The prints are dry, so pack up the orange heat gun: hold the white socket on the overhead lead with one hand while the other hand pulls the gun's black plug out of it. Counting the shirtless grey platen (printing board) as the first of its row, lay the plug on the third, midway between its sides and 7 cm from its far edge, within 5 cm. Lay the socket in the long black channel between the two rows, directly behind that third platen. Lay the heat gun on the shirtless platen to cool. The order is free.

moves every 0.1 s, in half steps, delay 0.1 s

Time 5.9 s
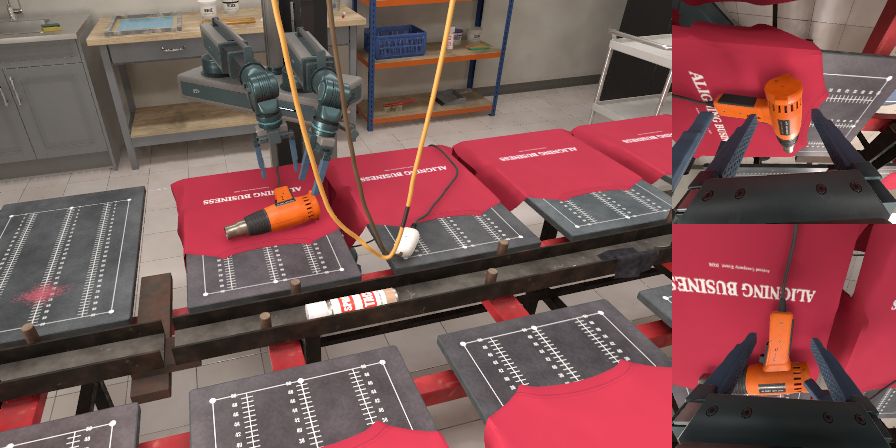C533 R459663559509600503596491525080e443600581 L478660534470595487541500409080e491600567

hold
hold
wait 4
R498496504
hold
R498496502
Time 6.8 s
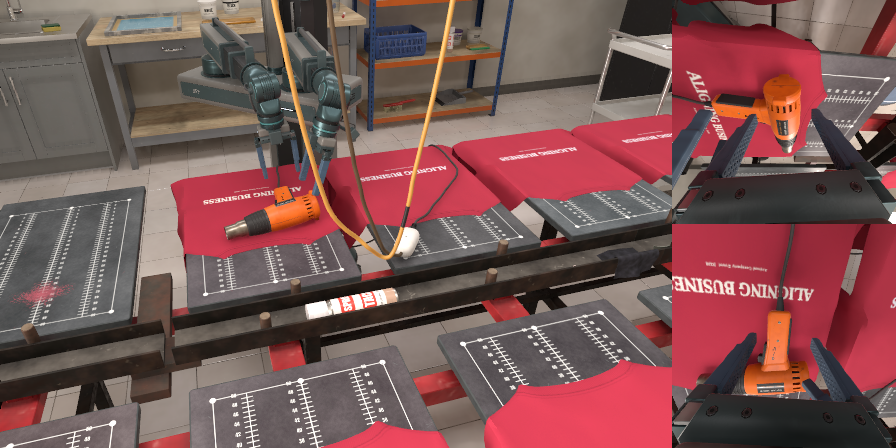C533 R460663559509600503596491525080e444601581 L479660533470594486542500409080e491601567

hold
R498498502
R498506502e498508502 L498506502e500508498
R498522502e498524502 L498522502e500524498
R498540502e500538502 L498540500e498538498
R500550502e500544502 L500550500e496544496
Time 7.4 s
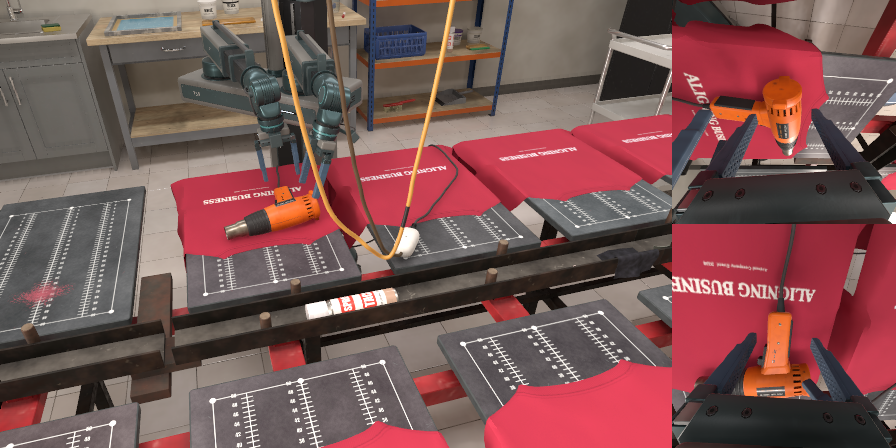C533 R460666559509600503596491525080e444603581 L479663533470594486542500409080e491603568

R500556502e502546502 L500556502e496546496
R498554502e500544502 L498554502e496544498
R498554502e498544502 L498552502e498544498
R498548500e498544500 L498546502e502544500
R500534500e496536500 L498532502e504536502
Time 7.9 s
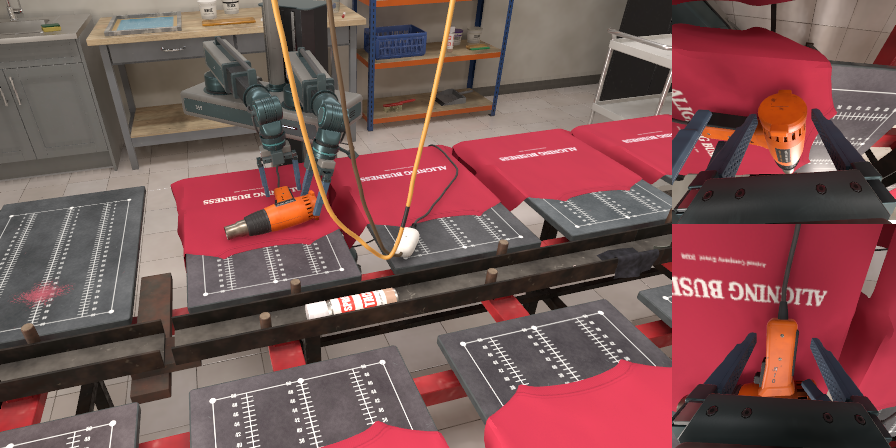C533 R460679559509600503597491525080e444615581 L479676533471595487542500409080e490615567

hold
hold
hold
hold
L500498502
R498498502498500500460 L500498502500500500460
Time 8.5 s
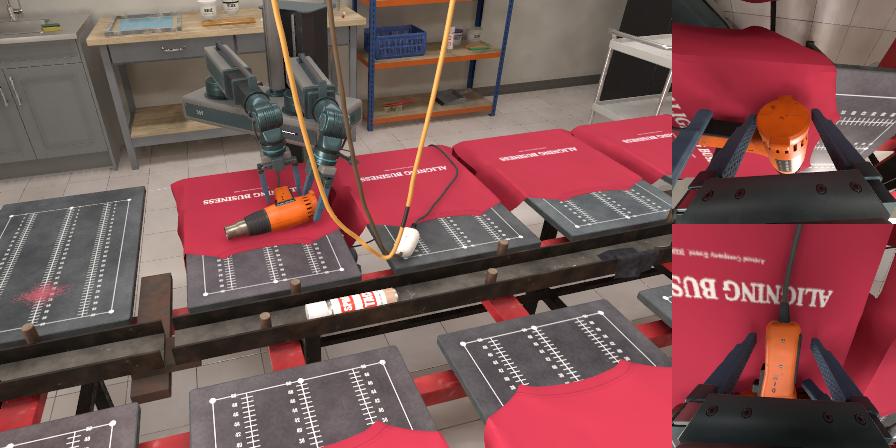C533 R460682559509600503596491525080e444620581 L479679533470594486542500409080e491620567

R498498502498500500460 L500498502500500500460
R498498502500500498460 L498498502500500500460
R500498502
R500498502500500500460 L498498502500500500460
R500498502500500500460 L500498500500500500490
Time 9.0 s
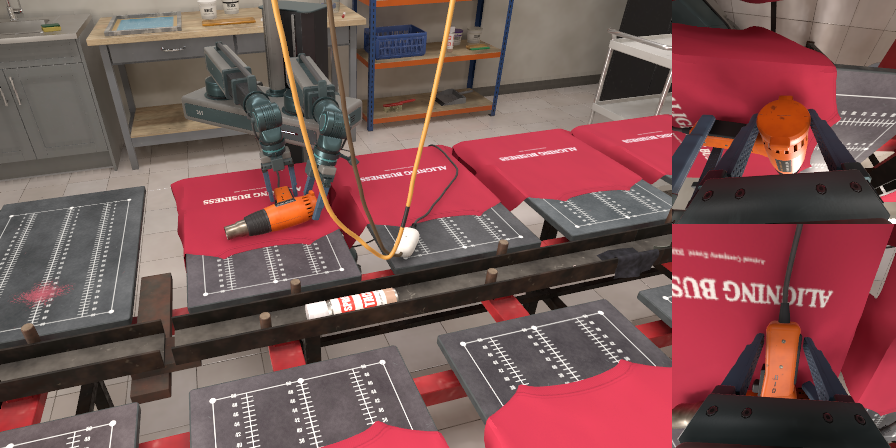C533 R460682559510600502596490525051e443620581 L479679533470595486542500409068e491620567

R502498502500500500490 L498496500500500500490
R502498502500500500490 L496496500498498500490
R500498502500500500490
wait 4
R502494502 L498494500
R502484502e502486500 L498482500e498486502
R500466502e502470502 L496466502e498470502
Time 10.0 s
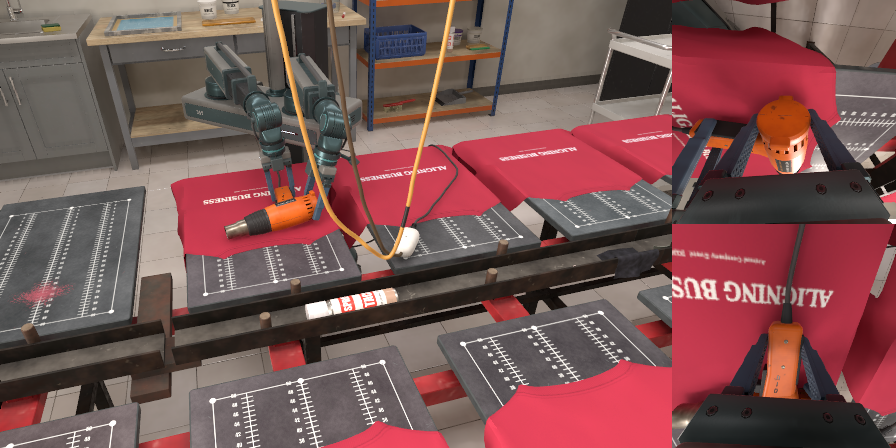C533 R460682559509600502597490524046e443620581 L479679533470595487541500409068e491620567

R500450502e500458502 L496450502498498500500e500458504
R500444502e500454502 L496442502e503454506
R502444502e500454502 L498442500e503454506
R500450502e502456502 L498448502e500456504
R500464502e502466502 L498462502e498466502
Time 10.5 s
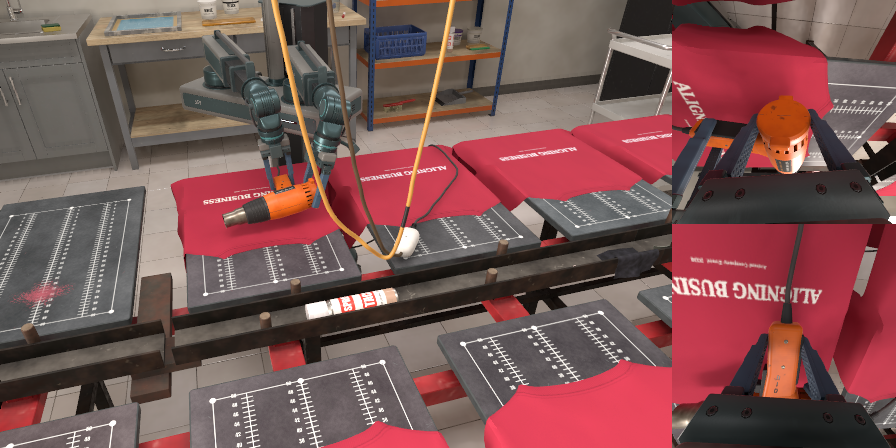C533 R460672559510599503597490524046e443609581 L479669533470595487541500409068e491609567

hold
hold
L496498500
R500498502
hold
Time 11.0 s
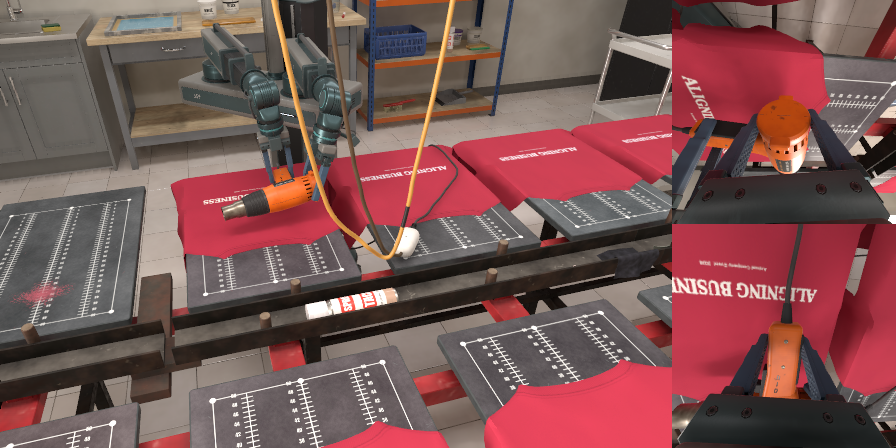C533 R460668559510599503597490524046e443605581 L479665533470595487541501409068e491605567

hold
hold
R492496499 L488496499
R479496496 L476496497
R467498493 L463496492
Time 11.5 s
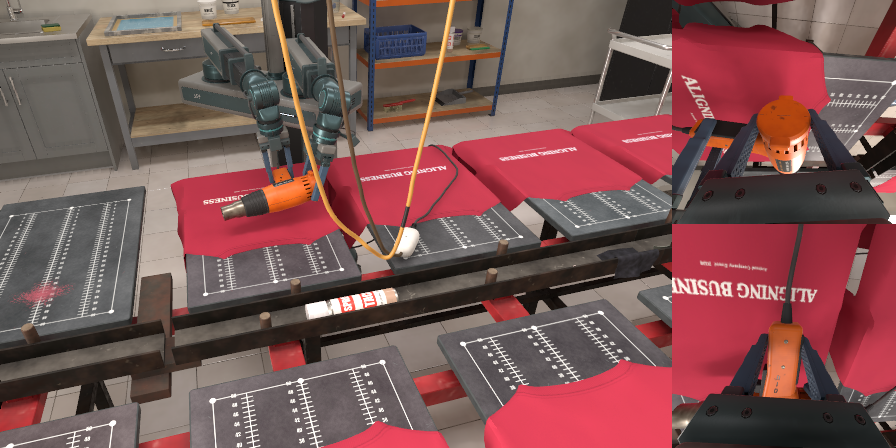C533 R459667559510599503597490524046e442605581 L478664533470595487541501409068e491605567

R459498492 L457496490
R457498490 L455496489
R457498490 L453496489
R455498491 L453496489
R455498493 L453496491
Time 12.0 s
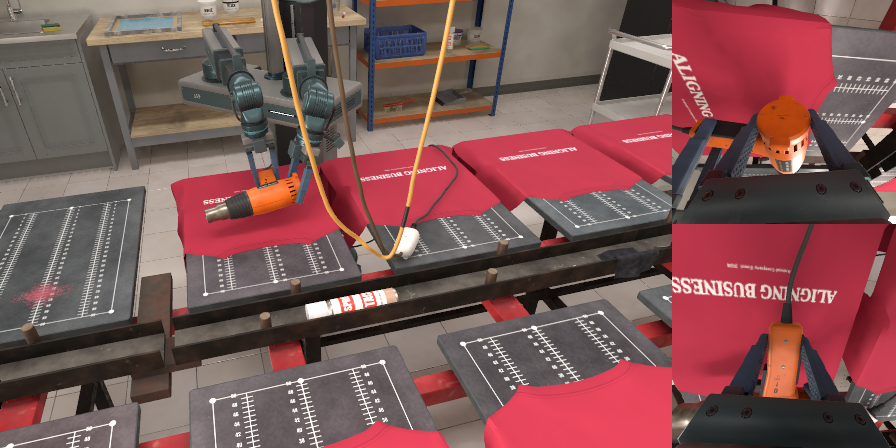C533 R449667556510599503597490524046e434605579 L468664530470595488541501409068e483605564

R455498493 L455496491
R457498492 L455496489
R455498491 L455496489
R455498491 L455496489
R455498493 L455496489
